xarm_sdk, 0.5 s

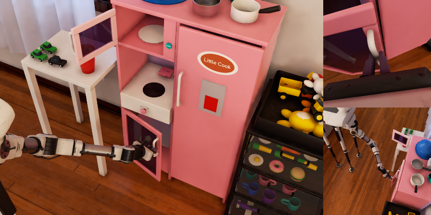R 864 -262 400, 80 -19 -57, -24 -97 0, 12. Camera -172 -802 1833, 64 31 -70, 45 -89 2
arm.set_servo_cartesian([864.4, -262.4, 399.5, -179.5, -54.9, -14.0])
arm.set_gripper_position(92)

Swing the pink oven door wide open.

arm.set_servo_cartesian([776.1, -205.1, 401.5, -178.8, -56.5, -23.2])
arm.set_gripper_position(0)
